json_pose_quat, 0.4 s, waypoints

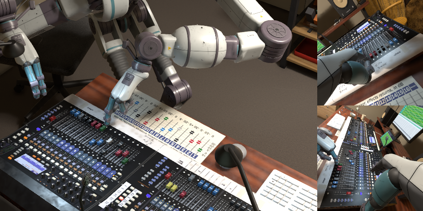R 361 -564 275, 0 0 -100, 100 0 0, 119, tips 21 -14 152, 30 130 154, 6 130 155. L 477 -304 92, 1 1 -100, -40 91 1, 0, tips 44 -96 117, 40 -136 149, 7 -50 80. Camera 1659 -816 1378, -63 34 -70, 49 87 -2
{"right": {"position": [0.361, -0.564, 0.275], "rotation": [0.000, 0.707, 0.707, 0.000], "gripper": 0.119, "thumb": [0.021, -0.014, 0.152], "index": [0.030, 0.130, 0.154], "middle": [0.006, 0.130, 0.155]}, "left": {"position": [0.477, -0.304, 0.092], "rotation": [0.004, -0.206, 0.978, 0.004], "gripper": 0.000, "thumb": [0.044, -0.096, 0.117], "index": [0.040, -0.136, 0.149], "middle": [0.007, -0.050, 0.080]}}

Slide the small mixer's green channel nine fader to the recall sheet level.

{"right": {"position": [0.361, -0.565, 0.274]}, "left": {"position": [0.486, -0.327, 0.097], "rotation": [0.004, -0.207, 0.978, 0.004], "index": [0.040, -0.137, 0.149]}}
